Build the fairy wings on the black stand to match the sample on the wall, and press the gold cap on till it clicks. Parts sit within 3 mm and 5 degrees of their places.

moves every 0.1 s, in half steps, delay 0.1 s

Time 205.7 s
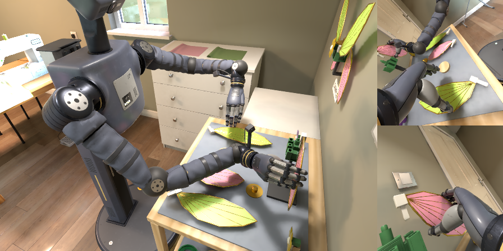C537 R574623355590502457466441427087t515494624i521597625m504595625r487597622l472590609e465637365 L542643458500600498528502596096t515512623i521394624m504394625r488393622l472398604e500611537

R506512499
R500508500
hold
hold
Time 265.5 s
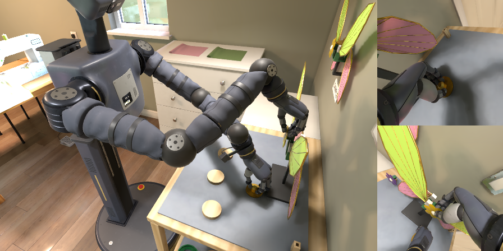C537 R573608387502600499597498475000t515539625i521555626m504554626r487551622l473551610e487589349 L552667376500600500429500570015t515469624i521438626m504439625r487444622l472443609e508624469

hold
hold
R500502500
R500508500498500500500
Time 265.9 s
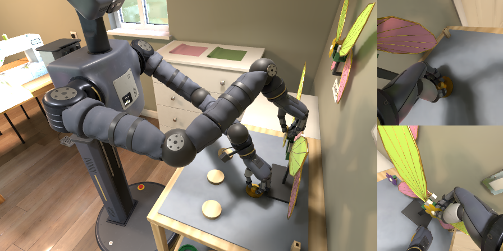C537 R573609387502600499597498475000t515539625i521555626m504554626r487551622l473551610e487589349 L552667376500600500429500570015t515469624i521439626m504440625r487445622l472443609e508624469

R500516500
R500520502498500500500 Lt501490497i500506498
R499522502498500499500
R498520500498500499500t500510497i499493498
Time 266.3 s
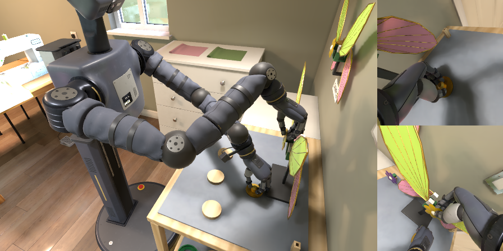C537 R573613387502600497597497475000t515539625i521555626m504554626r487551622l473551610e486591349 L552667376500600500429500570015t515469624i521439625m504440625r487445622l472443609e508624469

R500514500t500503499i500498499m500499500r500499500 Li500507498
R500508500t500499500i500501500m500501500r500501500l500501500
Rt500498500i500502500m500503500r500503500l500503500 Lt501490497
R500498500t500497500i500503500m500504500r500504500l500504500 Lt501489497
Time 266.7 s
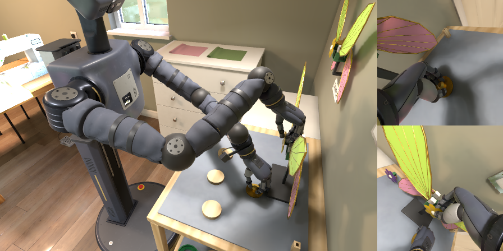C537 R573614387502600497597497475005t515537625i521557626m504556626r487553622l473553609e486592349 L552667376500600500429500570015t515469624i521439625m504440625r487445622l472443609e508624469

R500486500t500496500i500504500m500505500r500505500l500505500 Lm501504499
R498470499t500494500i500505500m500506500r500508500l500509500
R487454497498500500500r500508500
R472444495498500499500t500498500i500501500l500506500 L500498500i499508498m500504498
